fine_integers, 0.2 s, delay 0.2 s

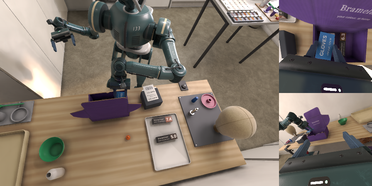R 294 -356 201, 79 61 -7, 60 -79 -14, 110. L 496 79 132, 46 12 -88, 27 -96 1, 49. Base. Camera 796 211 853, -45 -4 -89, -26 96 9
29375,-35580,20104,-19102,-5103,-16976,11000,49601,7939,13236,-29587,-4113,-7580,4870,0,0,0

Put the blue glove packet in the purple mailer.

29364,-35585,20100,-19091,-5107,-16976,11000,52456,3497,11798,-28112,-6229,-8892,4551,2,20,0
